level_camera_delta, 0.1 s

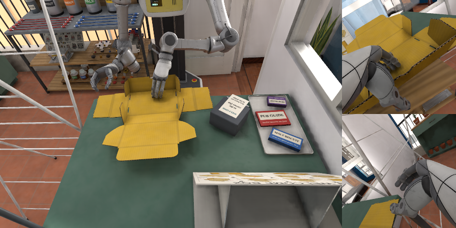R -403 654 790, -1 28 -96, -100 -1 1, 41, tips 14 22 134, 25 80 135, 6 79 135, -11 80 131. L -119 675 773, -20 98 -6, 15 9 98, 85, tips 10 0 134, 25 -102 136, 7 -102 134, -12 -102 131. Base. Camera 690, -5 75 66, 100 7 0

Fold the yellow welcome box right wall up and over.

R500500499500500500499t500501500i500499501r500499500 L500507500502500500501t500500500i500500500m499500502r500500500 B500500500
